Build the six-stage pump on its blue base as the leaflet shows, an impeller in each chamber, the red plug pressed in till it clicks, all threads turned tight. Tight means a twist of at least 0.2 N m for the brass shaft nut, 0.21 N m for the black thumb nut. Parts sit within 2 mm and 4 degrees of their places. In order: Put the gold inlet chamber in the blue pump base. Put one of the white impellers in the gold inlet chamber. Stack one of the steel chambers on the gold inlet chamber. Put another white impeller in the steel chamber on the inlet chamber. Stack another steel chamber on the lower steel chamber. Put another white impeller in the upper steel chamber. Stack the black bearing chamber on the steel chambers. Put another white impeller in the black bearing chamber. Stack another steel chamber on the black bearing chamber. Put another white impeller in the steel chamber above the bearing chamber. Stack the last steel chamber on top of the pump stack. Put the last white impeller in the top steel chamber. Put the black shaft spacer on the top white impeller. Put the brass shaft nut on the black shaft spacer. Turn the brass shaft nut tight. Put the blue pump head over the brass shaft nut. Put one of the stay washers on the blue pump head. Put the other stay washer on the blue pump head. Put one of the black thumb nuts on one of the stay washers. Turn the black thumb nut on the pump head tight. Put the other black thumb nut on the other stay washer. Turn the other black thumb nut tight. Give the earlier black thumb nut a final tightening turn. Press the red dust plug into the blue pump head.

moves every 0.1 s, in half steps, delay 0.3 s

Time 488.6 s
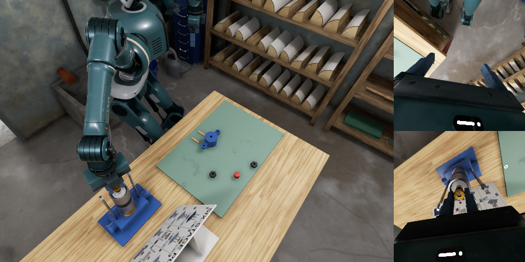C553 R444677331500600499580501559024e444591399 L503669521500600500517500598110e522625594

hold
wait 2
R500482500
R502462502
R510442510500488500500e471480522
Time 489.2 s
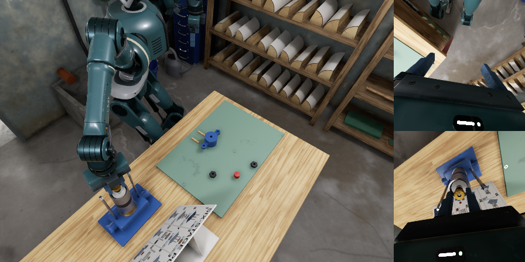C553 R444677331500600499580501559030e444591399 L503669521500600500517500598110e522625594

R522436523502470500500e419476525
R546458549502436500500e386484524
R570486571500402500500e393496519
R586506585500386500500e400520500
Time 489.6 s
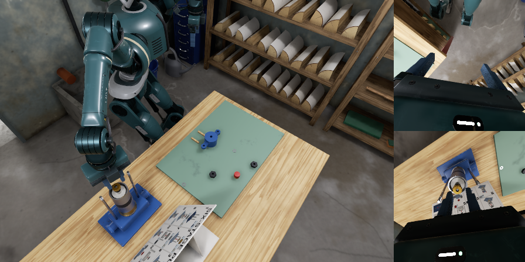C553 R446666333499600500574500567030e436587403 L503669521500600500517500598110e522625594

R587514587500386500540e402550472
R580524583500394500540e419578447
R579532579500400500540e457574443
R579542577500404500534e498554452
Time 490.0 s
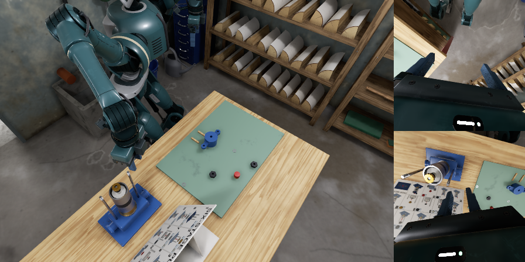C553 R462666350499600500506500600031e414591403 L503668522500600500517500598110e522625594

R581550579500406500500e524540456
R580556583502406500500
R580556581502406498500
R578556581502406498500e563540457
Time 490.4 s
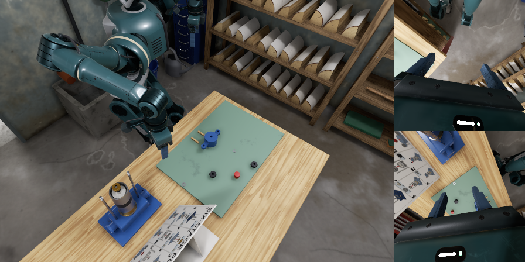C553 R479674367499600499438500578067e411603392 L503669522500600500517500598110e522625594

R578554581500408500500e576536463
R576554580500410500500e585534470
R575554576502412498500e593516486
R576552574502412498500e603492504
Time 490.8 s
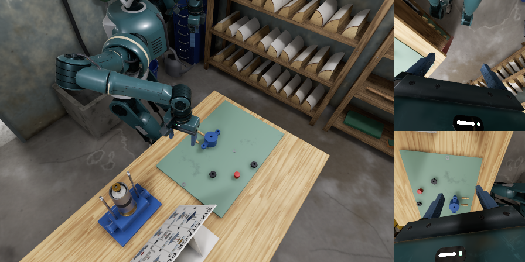C553 R496686384499600499402499520074e424612383 L503669521500600500517500598110e522625594

R579554579500408498500
R577560578500412498500
R569566568502424500500
R545560545502450500500
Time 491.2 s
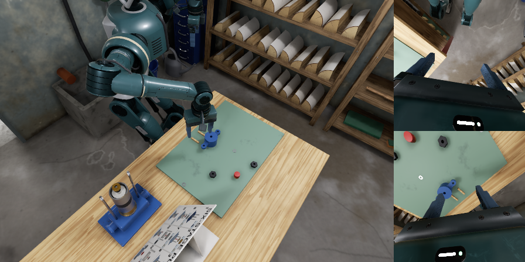C553 R511696399499600499407499463074e440613382 L503668521500600500517500598110e522625594

R522550521500476498500
R505530505
R500514500
R500504500500500500500
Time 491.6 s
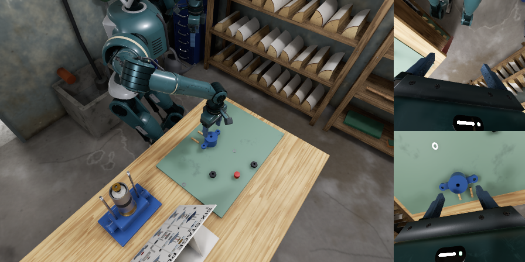C553 R522708411499600499435499424074e463614387 L503669521500600500517500598110e522625594

hold
hold
hold
hold
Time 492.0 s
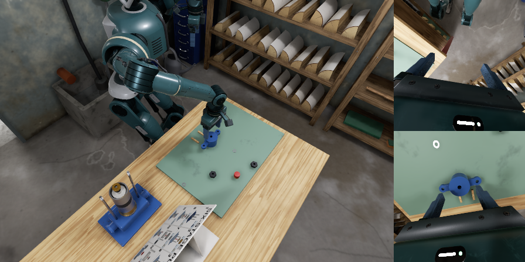C553 R523711412500600499436499423074e465615388 L503669521500600500517500598110e522625594

R500512500
R500526500
R500540500
R500544500
R500538500
R500526500
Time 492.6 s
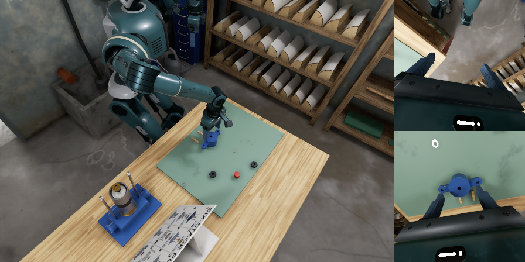C553 R523715412500600499436499423074e467616388 L503669521500600500517500598110e522625594

R500514500
R500506500502498500460
R500502500502498500460
R500502500500500500460
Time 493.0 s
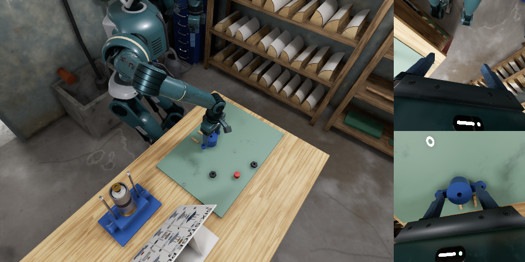C553 R523722412499600499436499423074e470619388 L503669521500600500517500598110e522625594

R500500500500500500460
R500500500500500500490
R500500500500500500490
R500500500500500500490
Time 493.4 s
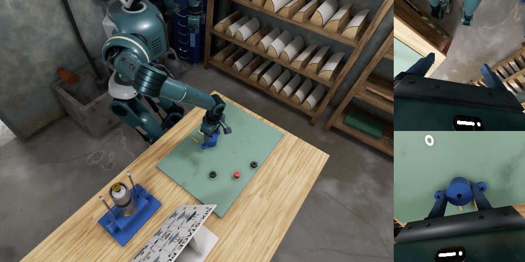C553 R523722412499600500437499423059e470619388 L503668521500600500517500598110e522625594

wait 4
R500484500
R498462500
R500426498e461476491
R493396492e443472487
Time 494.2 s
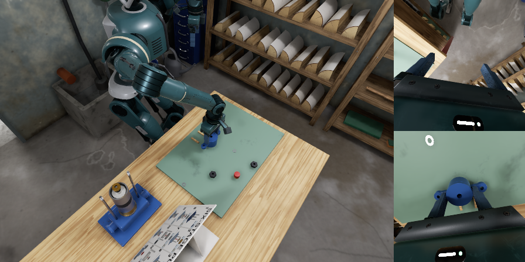C553 R523722411499600500437499423058e470619388 L503669521500600500517500598110e522625594

R473390474
R450398448
R433412432
R429420425
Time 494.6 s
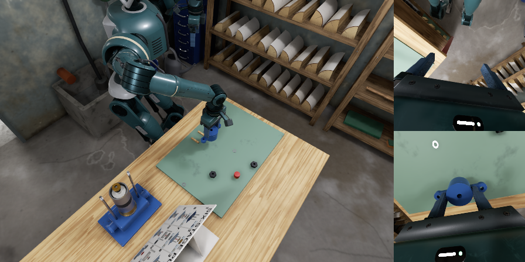C553 R520704409499600500437499423058e458614385 L503669521500600500517500598110e522625594

R434436436e398562469
R445446445498500500500e421568476
R450454450e439558487
R454452451e449520501
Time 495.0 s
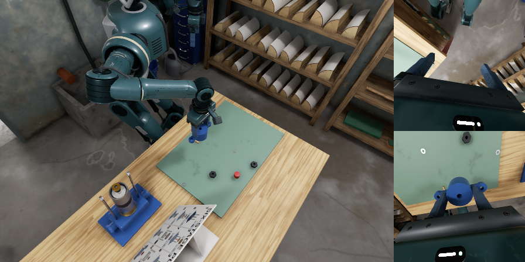C553 R506687394500600500436500423058e434621378 L503668521500600500517500598110e522625594

R452450450500498502500e445468518
R448448448e445448527
R440440440e438454531
R430430429
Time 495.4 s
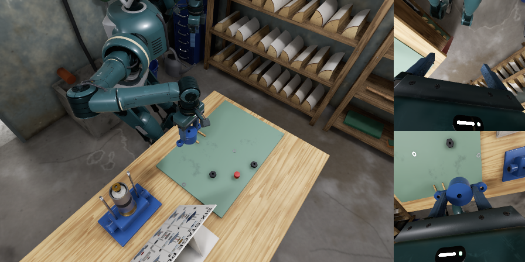C553 R497679385500600500437500423058e424629377 L503669521500600500517500598110e522625594

R421428423
R417430420498500500500
R411442419
R406456418
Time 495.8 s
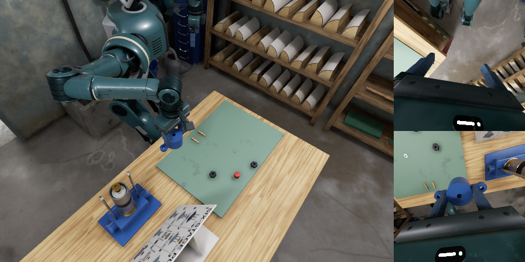C553 R484667372499600501437500422058e412619383 L503669521500600500517500598110e522625594

R397474418
R394488421
R394496425
R399500430
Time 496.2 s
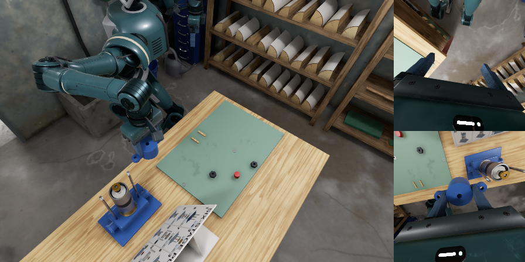C553 R465657354500600500437500422058e401616389 L503668521500600500517500598110e522625594

R420502445
R447500464
R473496482
R489494494
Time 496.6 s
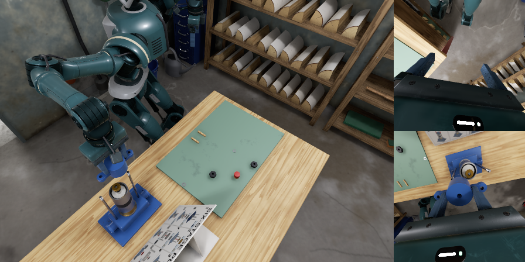C553 R443657339500600500437500422058e394617393 L503668521500600500517500598110e522625594

hold
hold
hold
hold
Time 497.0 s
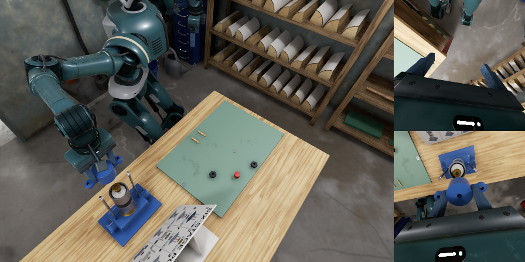C553 R438658335500600500437500422058e393618394 L503668521500600500517500598110e522625594

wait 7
R512500492
R524506483
R529520478
R525530481
R514530491
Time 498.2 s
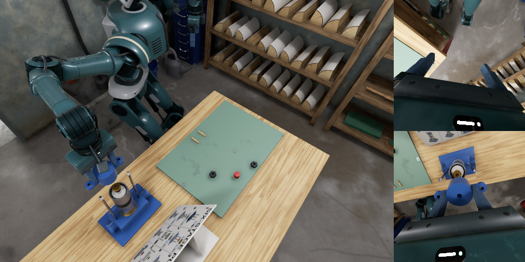C553 R439658334500600500437500422058e394618393 L503668521500600500517500598110e522625594

R504524499
R500520502
R500520502
R500524502
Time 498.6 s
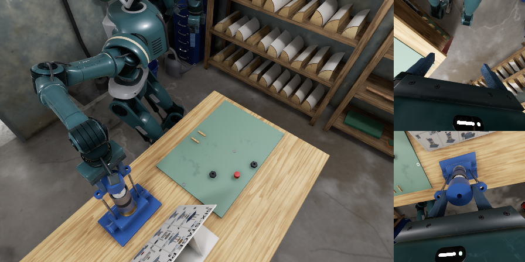C553 R444666331499600500437500422058e397621389 L503669521500600500517500598110e522625594

R500526502
R500520500
R500510500
R500502502
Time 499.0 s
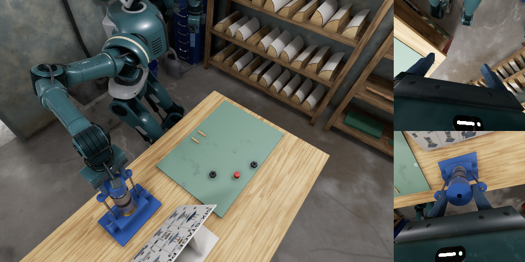C553 R444671331500600500437500422058e397622389 L503669521500600500517500598110e522625594

R500498502
R500498502
hold
hold
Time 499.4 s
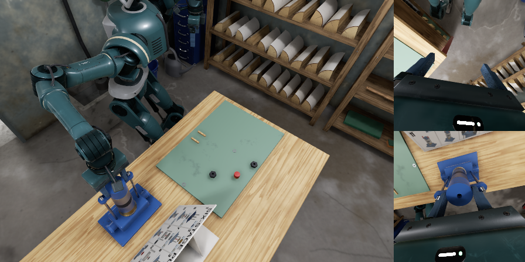C553 R443674331500600500437500422058e396622389 L503669521500600500517500598110e522625594

R500502502500498500510
R500502502500498500507
R500502500500500500500
hold
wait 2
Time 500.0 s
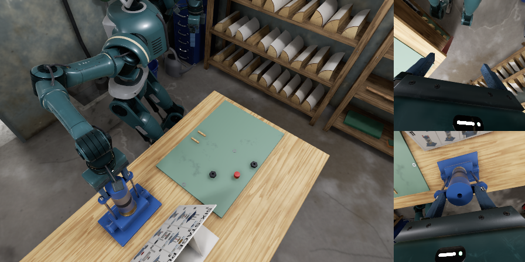C553 R443674331500600500438500422065e396622389 L503669521500600500517500598110e522625594

R500484500
R504468501
R518454510
R538452523e514496493
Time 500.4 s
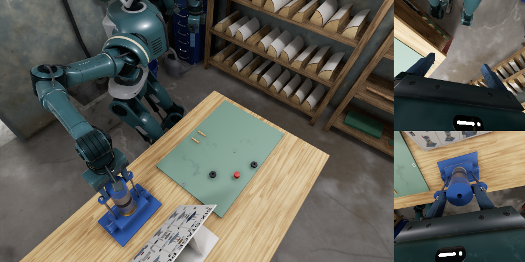C553 R443674331500600500437500422065e396623389 L503669521500600500517500598110e522625594

R569470540
R593494551500498500460
R600516557500490500500
R593534553500482500500
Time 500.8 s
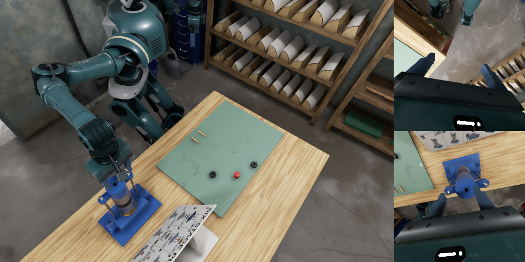C553 R452664336500600500437500422065e399621388 L503668521500600500517500598110e522625594

R576552544500472500500
R564566535502462498500
R551578530502454498500
R542582524500452500500
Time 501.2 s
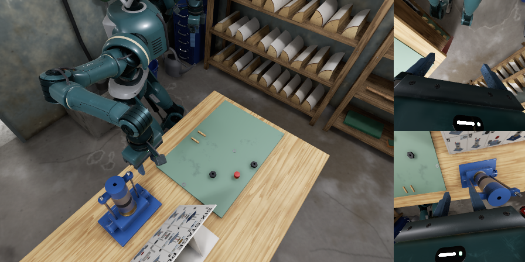C553 R471671347499600499448499415035e406624383 L503669521500600500517500598110e522625594

R538584523500450500500
R538586523500450498500
R538584521500450498500
R538584523500450500500
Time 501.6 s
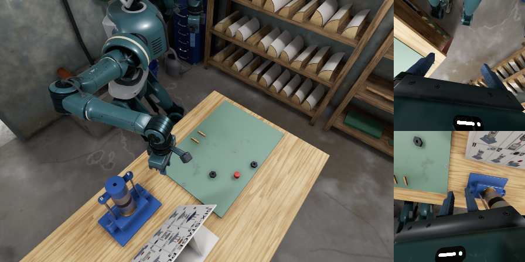C553 R481688352499600500481500402025e412630379 L503668521500600500517500598110e522625594

R538584523500452500500
R536578520500454498500
R528560514500464498500
R518540510498478500500
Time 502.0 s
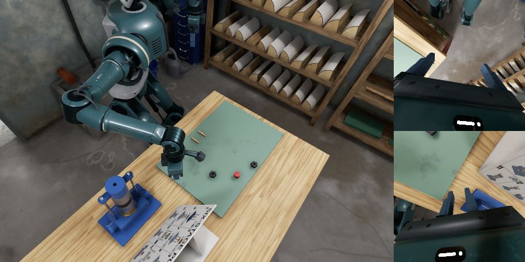C553 R488704356499600500513500401025e416635377 L503669521500600500517500598110e522625594

R509518504498490500500
R503508503500494500500
hold
hold
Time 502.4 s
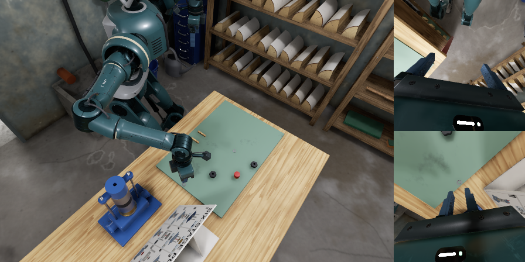C553 R493716359499600500536500407025e422643374 L503669521500600500517500598110e522625594

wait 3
R500514500
R500532500
R498554500
R498566500
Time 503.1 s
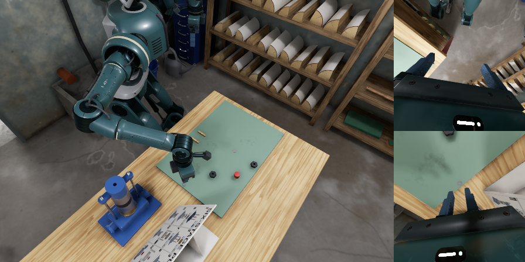C553 R493716359499600500537500407025e423643374 L503669521500600500517500598110e522625594

R500556500
R500538500
R500520500
R500508500500500500497
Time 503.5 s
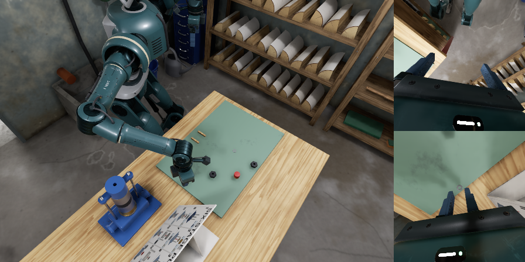C553 R493726359499600500537500407025e424646374 L503669521500600500517500598110e522625594

R500502500
R500500500500500500497
hold
R500500500500500500497
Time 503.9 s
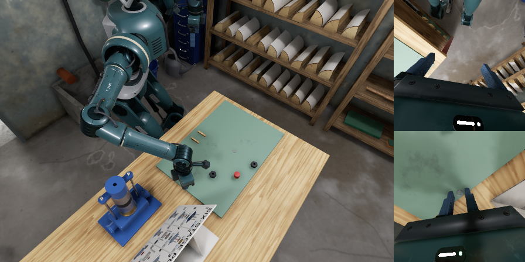C553 R493732359499600500537500407022e426648374 L503669521500600500517500598110e522625594

hold
R500500500500500500497
hold
R500500500500500500497
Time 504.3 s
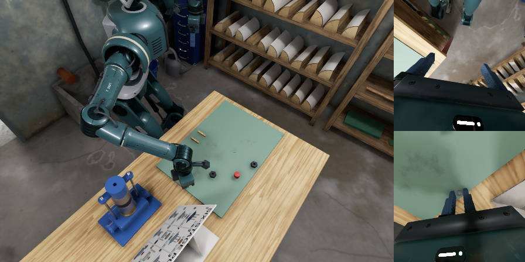C553 R493732359499600500537500407018e426648374 L503669521500600500517500598110e522625594

hold
hold
hold
hold
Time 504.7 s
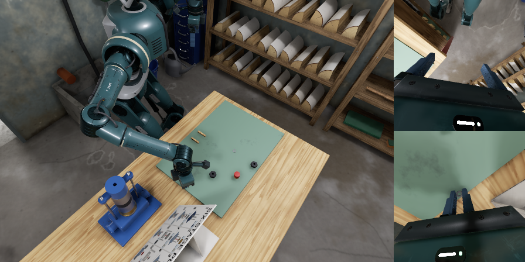C553 R493732359499600500537500407014e426648374 L503669521500600500517500598110e522625594

hold
R500500498
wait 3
R500486500
R500468500
R500438500
R496414499
R487396493
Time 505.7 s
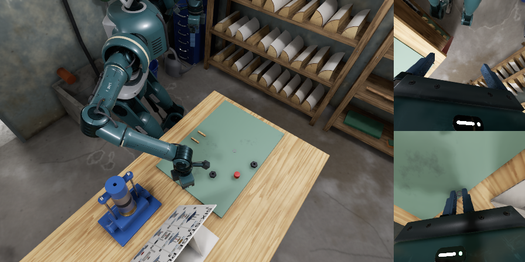C553 R493730359499600500537500407014e425647374 L503669521500600500517500598110e522625594

R478386487
R467384481e460462514
R458388476
R455390474
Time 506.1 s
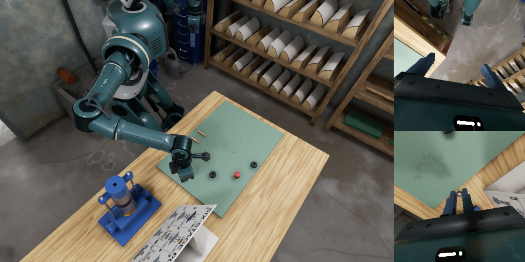C553 R491711358499600500536500407014e419639375 L503669521500600500517500598110e522625594

R455390474
R453392471
R446398468
R432414456
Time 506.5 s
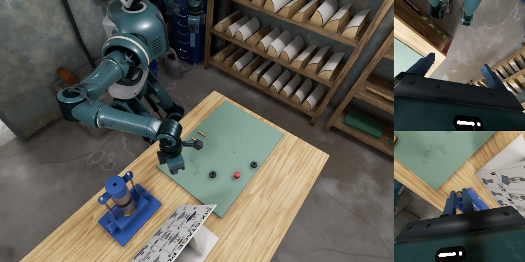C553 R483686353500600500536500407014e412631379 L503669521500600500517500598110e522625594

R418436447
R407464438e465466527
R402488433e468474526
R399500430
